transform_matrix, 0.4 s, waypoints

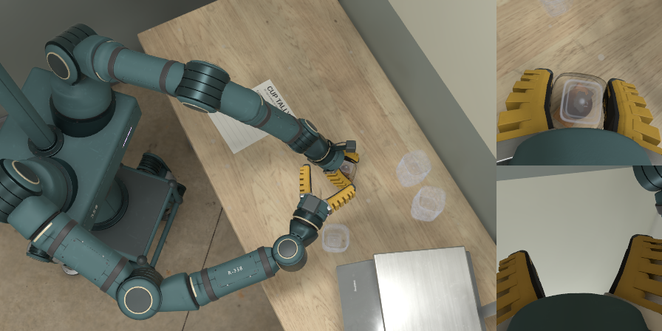R 712 92 287, 17 98 4, -98 17 -12, 78. L 756 207 71, 72 1 -69, 1 -100 0, 51. Camera 706 -415 1642, -12 33 -94, 95 32 -1
right matrix: 0.129 -0.977 0.170 0.712 0.023 0.174 0.984 0.092 -0.991 -0.123 0.045 0.287; gripper: 0.078
left matrix: 0.695 0.011 0.719 0.756 0.006 -1.000 0.009 0.207 0.719 -0.002 -0.695 0.071; gripper: 0.051

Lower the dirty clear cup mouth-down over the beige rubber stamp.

right matrix: 0.130 -0.977 0.170 0.712 0.023 0.174 0.984 0.092 -0.991 -0.124 0.045 0.287
left matrix: 0.694 0.010 0.720 0.755 0.006 -1.000 0.008 0.206 0.720 -0.002 -0.694 0.057; gripper: 0.049
